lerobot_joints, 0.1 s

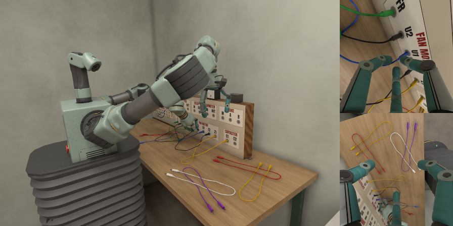R joints 138 51 -111 95 164 -132 -49, 448 -338 1150, 5 -5 -100, -74 67 -6, 95, tips 0 -56 147, 48 28 146, -48 28 146. L joints 102 11 -111 89 -146 86 74, 658 40 925, 64 13 -75, 74 15 66, 19, tips 0 18 147, 15 -9 147, -15 -9 147. Torso joints 301. Base. Camera -70 -883 1330, 49 84 -24, 85 -52 -6
{"right_j1.pos": 137.6, "right_j2.pos": 51.2, "right_j3.pos": -111.0, "right_j4.pos": 94.9, "right_j5.pos": 164.3, "right_j6.pos": -131.7, "right_j7.pos": -48.7, "right_grip.pos": 67, "right_thumb_x.pos": 0.0, "right_thumb_y.pos": -55.9, "right_thumb_z.pos": 146.5, "right_index_x.pos": 48.5, "right_index_y.pos": 28.0, "right_index_z.pos": 146.5, "right_middle_x.pos": -47.8, "right_middle_y.pos": 27.8, "right_middle_z.pos": 146.2, "left_j1.pos": 101.7, "left_j2.pos": 11.0, "left_j3.pos": -111.4, "left_j4.pos": 89.1, "left_j5.pos": -146.2, "left_j6.pos": 86.5, "left_j7.pos": 73.7, "left_grip.pos": 13, "left_thumb_x.pos": 0.0, "left_thumb_y.pos": 17.5, "left_thumb_z.pos": 147.1, "left_index_x.pos": 15.4, "left_index_y.pos": -9.1, "left_index_z.pos": 147.1, "left_middle_x.pos": -14.9, "left_middle_y.pos": -8.7, "left_middle_z.pos": 147.2, "t1.pos": 300.7, "forward.pos": 0.0, "left.pos": 0.0, "turn_left.pos": 0.0}

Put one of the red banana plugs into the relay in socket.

{"right_j1.pos": 137.6, "right_j2.pos": 51.1, "right_j3.pos": -111.0, "right_j4.pos": 94.9, "right_j5.pos": 164.2, "right_j6.pos": -131.6, "right_j7.pos": -48.6, "right_grip.pos": 67, "right_thumb_x.pos": 0.0, "right_thumb_y.pos": -56.5, "right_thumb_z.pos": 146.3, "right_index_x.pos": 48.6, "right_index_y.pos": 27.9, "right_index_z.pos": 146.4, "right_middle_x.pos": -48.3, "right_middle_y.pos": 28.4, "right_middle_z.pos": 146.3, "left_j1.pos": 104.6, "left_j2.pos": 11.9, "left_j3.pos": -113.3, "left_j4.pos": 93.8, "left_j5.pos": -146.4, "left_j6.pos": 96.7, "left_j7.pos": 81.3, "left_grip.pos": 13, "left_thumb_x.pos": 0.0, "left_thumb_y.pos": 17.3, "left_thumb_z.pos": 147.1, "left_index_x.pos": 15.3, "left_index_y.pos": -9.0, "left_index_z.pos": 147.0, "left_middle_x.pos": -15.3, "left_middle_y.pos": -8.8, "left_middle_z.pos": 147.2, "t1.pos": 300.7, "forward.pos": 0.2, "left.pos": 0.0, "turn_left.pos": 0.0}
